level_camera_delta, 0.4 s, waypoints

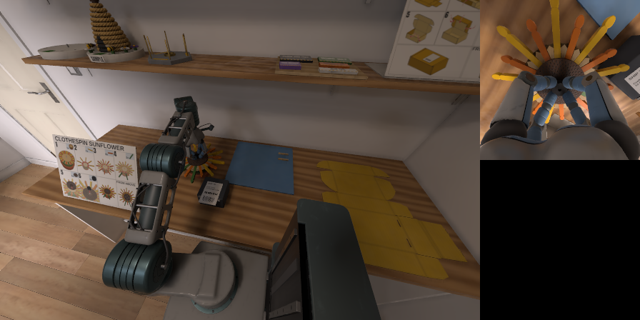R -222 551 612, 0 100 0, -32 0 -95, 23, tips 0 -21 157, 20 0 157, 0 20 157, -21 0 157. Base. Head -78 44. Camera 675, 0 69 72, 100 0 0

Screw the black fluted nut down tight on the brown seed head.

R500500500500599499485t500511495i482500491m500483491r516500492 B500500500 E500500
